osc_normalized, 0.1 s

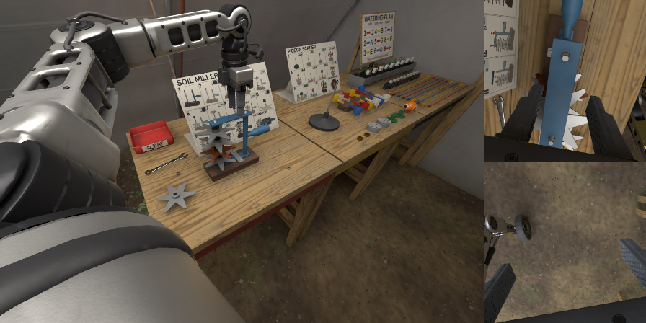R 160 -553 1091, 0 0 -100, 0 -100 0, 110. L 472 422 1039, 0 0 -100, -33 -95 0, 46. Base. Head 43 43. Camera 101 56 1298, 54 50 -68, 68 -74 0

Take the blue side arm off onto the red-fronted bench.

[0.000, 0.000, 0.000, 0.000, 0.000, 0.000, -1.00, -0.011, 0.008, -0.061, 0.001, 0.006, 0.020, 0.16, 0.000, 0.000, 0.000, 0.000, 0.000]
